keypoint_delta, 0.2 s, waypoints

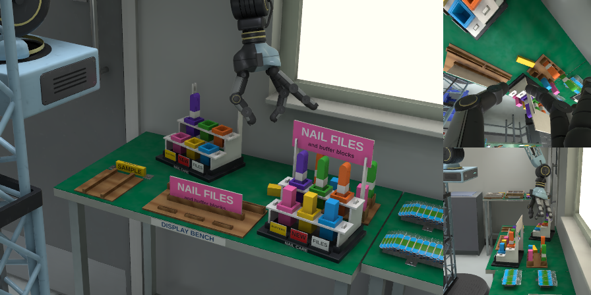R 116 616 1588, 14 95 -28, 99 -11 12, 33, tips 0 -30 176, 30 125 157, 0 27 178, -30 122 159. Camera 1605, 1 41 91, 100 -2 0

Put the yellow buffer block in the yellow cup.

R504521490509499491515497509t500500500i500500500m500500500r500503497
